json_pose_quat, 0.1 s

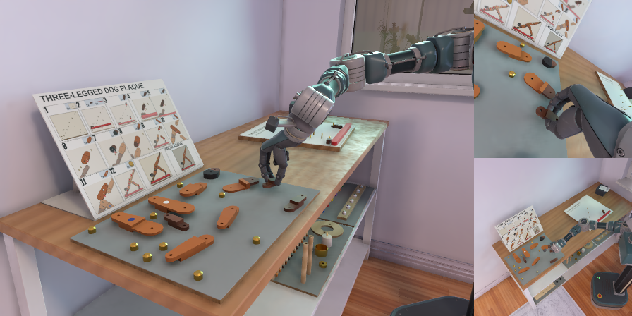R 663 -102 41, -2 1 -100, 35 -94 -1, 12, tips 15 33 124, 23 61 125, 6 59 125, -10 40 61, -21 40 55. Base. Camera 987 685 368, -26 -92 -31, -96 28 0
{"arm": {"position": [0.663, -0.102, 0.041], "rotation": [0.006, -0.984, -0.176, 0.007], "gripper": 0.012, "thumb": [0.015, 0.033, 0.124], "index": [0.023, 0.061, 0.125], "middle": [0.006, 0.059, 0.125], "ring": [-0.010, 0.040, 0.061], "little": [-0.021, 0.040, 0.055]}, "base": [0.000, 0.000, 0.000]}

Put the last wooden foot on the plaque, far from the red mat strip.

{"arm": {"position": [0.659, -0.119, 0.082], "rotation": [0.004, -0.975, -0.223, 0.003], "gripper": 0.000, "thumb": [0.017, 0.053, 0.116], "index": [0.022, 0.051, 0.121], "middle": [0.006, 0.049, 0.120], "ring": [-0.010, 0.040, 0.059], "little": [-0.021, 0.040, 0.054]}}
